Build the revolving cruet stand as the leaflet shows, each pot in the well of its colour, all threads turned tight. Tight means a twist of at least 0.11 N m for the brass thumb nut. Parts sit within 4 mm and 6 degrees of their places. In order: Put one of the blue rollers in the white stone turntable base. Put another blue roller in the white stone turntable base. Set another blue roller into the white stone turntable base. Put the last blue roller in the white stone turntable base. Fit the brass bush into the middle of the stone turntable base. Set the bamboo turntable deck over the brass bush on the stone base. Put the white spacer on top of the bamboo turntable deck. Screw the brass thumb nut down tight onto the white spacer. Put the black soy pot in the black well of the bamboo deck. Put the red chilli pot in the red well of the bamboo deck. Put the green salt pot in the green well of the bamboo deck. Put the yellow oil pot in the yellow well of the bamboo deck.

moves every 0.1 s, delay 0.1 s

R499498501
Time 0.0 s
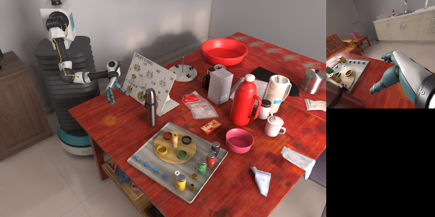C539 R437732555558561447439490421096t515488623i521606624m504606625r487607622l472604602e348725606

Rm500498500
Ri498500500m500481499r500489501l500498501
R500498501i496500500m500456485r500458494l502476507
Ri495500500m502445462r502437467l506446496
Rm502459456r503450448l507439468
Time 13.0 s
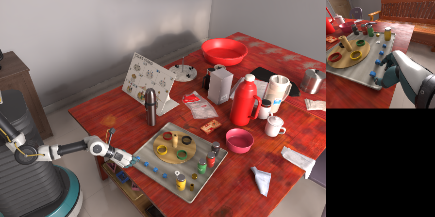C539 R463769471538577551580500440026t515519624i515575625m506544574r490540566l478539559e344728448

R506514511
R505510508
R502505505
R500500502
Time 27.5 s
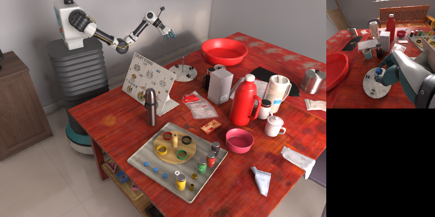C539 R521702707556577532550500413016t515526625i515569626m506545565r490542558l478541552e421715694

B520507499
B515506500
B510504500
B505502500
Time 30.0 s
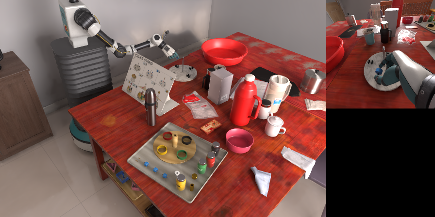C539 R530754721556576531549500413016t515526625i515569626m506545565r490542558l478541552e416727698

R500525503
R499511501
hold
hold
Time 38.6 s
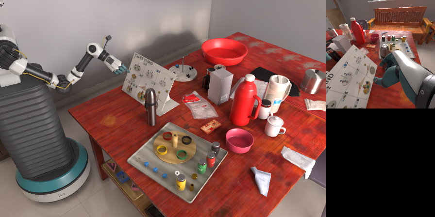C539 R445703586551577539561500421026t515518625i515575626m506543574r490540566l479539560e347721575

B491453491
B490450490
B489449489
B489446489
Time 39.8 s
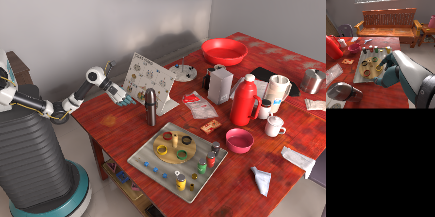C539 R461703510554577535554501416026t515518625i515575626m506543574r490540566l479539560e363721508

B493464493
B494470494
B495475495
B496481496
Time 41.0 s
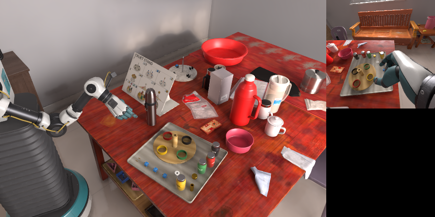C539 R465703487555577533552500414026t515518625i515575626m506543574r490540566l479539560e367721484

hold
hold
R500511496500498500500
R503525489500496500500
R505541482500493500500
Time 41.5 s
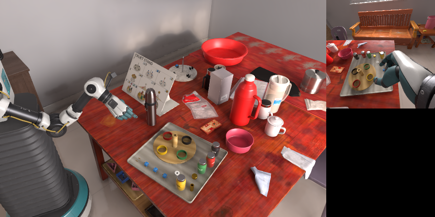C539 R465704486555577534552500415026t515518625i515575626m506543574r490540566l479539560e366722483

R506546479500492499500
R506553478500491500500
R506553478500491500500
R507554478500491500500
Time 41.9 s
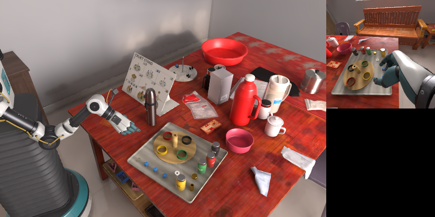C539 R468723479551577539561500421026t515518625i515575626m506543574r490540566l479539560e360729468

R507552478500491499500
R507553478500491499500
R506552478500491499500
R506551479500491500500
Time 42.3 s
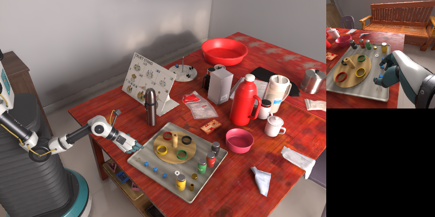C539 R471744470545577545570500429026t515518625i515575626m506543574r490540566l479539560e355733454

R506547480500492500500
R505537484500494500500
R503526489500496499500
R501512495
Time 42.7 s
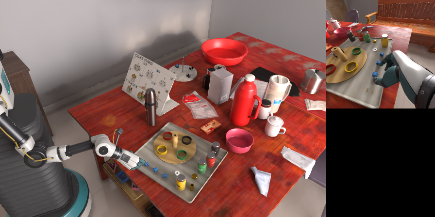C539 R473764462540577550578501437026t515518625i515575626m506543574r490540566l479539560e354732446

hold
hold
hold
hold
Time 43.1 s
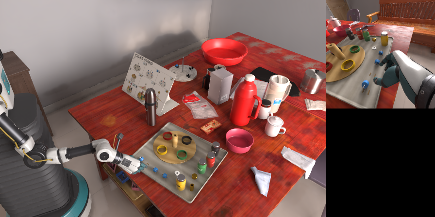C539 R474767461540576551579500438026t515518625i515575626m506543574r490540566l479539560e354732446

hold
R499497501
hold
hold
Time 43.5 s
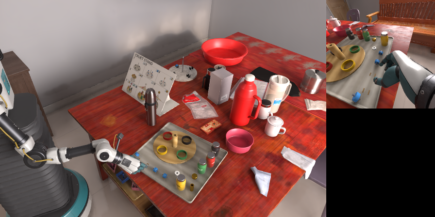C539 R474767461540576551579500438026t515518625i515575626m506543574r490540566l479539560e354732446

hold
R495497509501498501500t500503499i501496499
R490496518503496503500t500508499i501492499m500500498r500501498l500500498
R484495528505493504500t500502500i500497500m500500501r500501500l500501500
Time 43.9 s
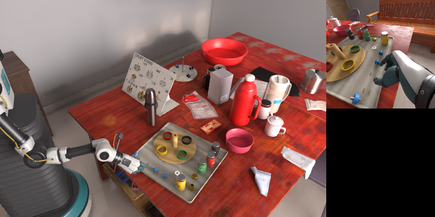C539 R473767462539576552579501439025t515519624i515574625m506543574r490540566l479539560e354732446

R481494533506492505500t500505499i500495499m500500499r500500499l500501499
R480494534506492505500t499499500i499502500m500500502r500500501l500500501
R482494532505493505500m500500501
R486495524504494503500
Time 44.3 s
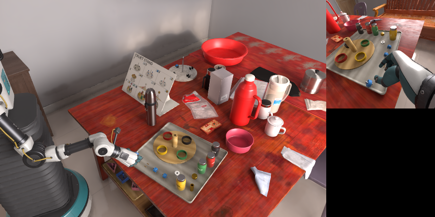C539 R466766474529574560584510447016t515525624i516569625m506543573r490541565l479540559e351734448

R490496518503495502500
R494498509
R498498504501499501500
hold
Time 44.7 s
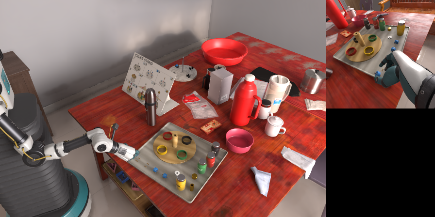C539 R462765482522573565587515453019t515523624i515571625m506543574r490541566l479539560e349735450

hold
hold
R500507502
R501516505
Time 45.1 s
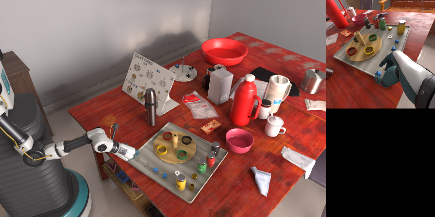C539 R462765482522572565587516453019t515523624i515571625m506543574r490541566l479539560e350735450

R502521507
R503519507
R503517506
R502514505
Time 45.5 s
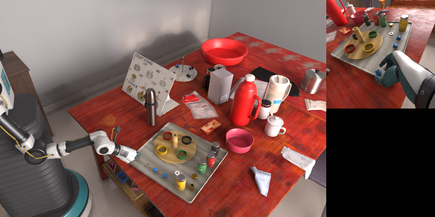C539 R463772484522572565587516453019t515523624i515571625m506543574r490541566l479539560e350735454

R501507503
hold
hold
hold
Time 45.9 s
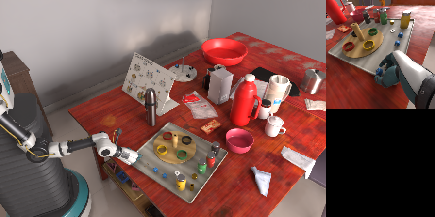C539 R464776485522572565587516453019t515523624i515571625m506543574r490541566l479539560e351735456

Rt500504500i500496500
R499499501500501500500
Ri500496500
Rt500503500i500496500
R499497500i500496500
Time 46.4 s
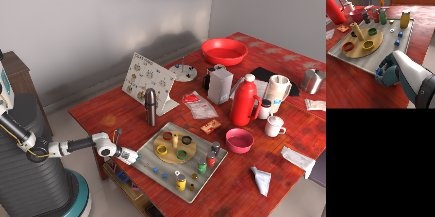C539 R464777485522572565587516453014t515527624i515568625m506543574r490541566l479539560e351735456

Rt500503500i500496500
Rt500503500i500496500
Rt500499500i500499500
Rt501504499i501495499m500500499r500500499l500500499
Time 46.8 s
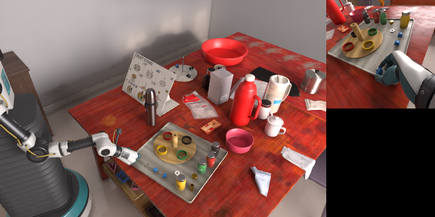C539 R464776485522572565587516453011t515528624i515565626m506543574r490541566l479539560e351735456

R499497500t501506499i501494498m500500497r500500497l501500497
R499489500t501508498i501493498
R499478500m500500497r500500497l501500497
R502463500497502501500m500500497r500500497l500500498
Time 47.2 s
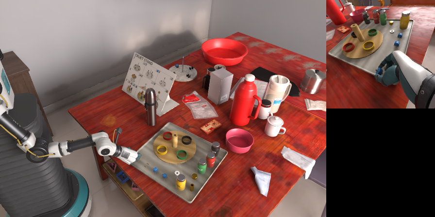C539 R464774485522572565587516453010t515529624i516563625m506543572r490540563l479539557e351735456

R506452500494504503500m500500497l500500498
R510443501491506504500m500500497r500500497l500500498
R512440501489508505500
R513439500487508506500m500500497r500501498l500501498
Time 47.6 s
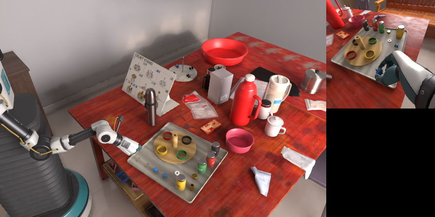C539 R467756484523579557583515446009t515529624i516563625m507543568r490540560l479539554e355733458

R514438500487508507500
R513439500488508507500
R514438500488508507500m500501498r499501499l500501499
R513438500488507507500
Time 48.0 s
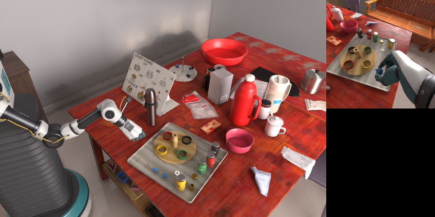C539 R474730483521590539574512434010t515529624i516564625m507544565r490541558l479540553e372719471

R513440499488507507500
R513442500488507507500
R512446500489507506500
R509456500491505505500
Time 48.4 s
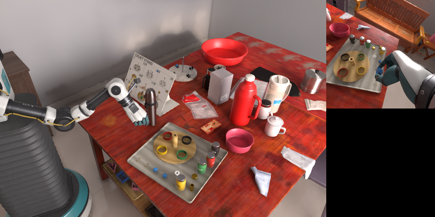C539 R478711482515596524567508426010t515529624i516564625m507544564r490542558l478541552e383705479

R505469500494503503500
R502483500497502502500
hold
hold
